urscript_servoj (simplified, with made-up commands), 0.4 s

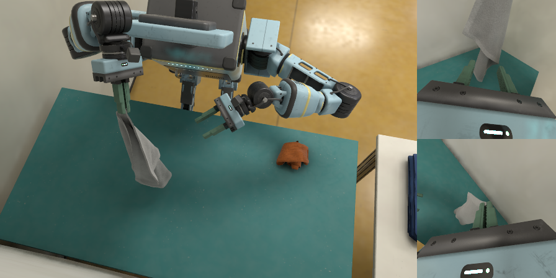R joints 161 9 -66 59 82 -103 -14, 545 -52 1410, 68 15 -72, 69 -45 57, 3. L joints 115 66 -60 141 72 -39 36, 440 108 1159, 57 -78 -25, -81 -59 -1, 50. Torso joints 377. Base. Camera 898 264 2106, -40 -12 -91, -20 98 -4
right: servoj([2.8184, 0.1580, -1.1603, 1.0262, 1.4346, -1.7968, -0.2493])
right: rq_move(247)
left: servoj([2.0078, 1.1583, -1.0531, 2.4558, 1.2637, -0.6894, 0.6306])
left: rq_move(138)
set_torso([0.377])
set_base([0.000, 0.000, 0.0000])

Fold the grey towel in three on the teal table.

right: servoj([2.8189, 0.1579, -1.1605, 1.0267, 1.4339, -1.7967, -0.2472])
right: rq_move(255)
